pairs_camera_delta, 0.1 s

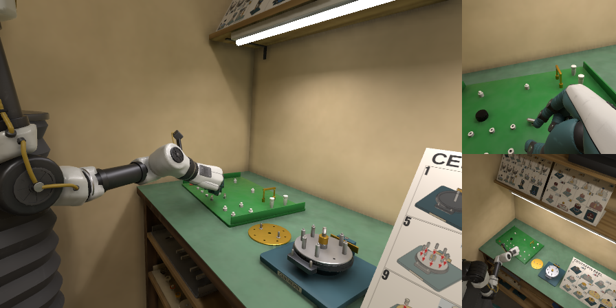R -64 105 843, -1 56 83, 100 -7 7, 9, tips 15 30 125, 15 64 126, 7 44 74, -10 40 66, -21 40 59. Base. Camera 323, 4 -98 -19

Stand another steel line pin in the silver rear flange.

position x=+0 y=+6 z=+1 rotation rx=+0.0 ry=+3.7 rz=+5.6 thumb thumb_x=+0 thumb_y=+0 thumb_z=+0 index index_x=+0 index_y=+0 index_z=+0 middle middle_x=+0 middle_y=+0 middle_z=+0 ring ring_x=+0 ring_y=-1 ring_z=-1 little little_x=+0 little_y=+0 little_z=+0 | base forward=+0 left=+0 turn_left=+0.0
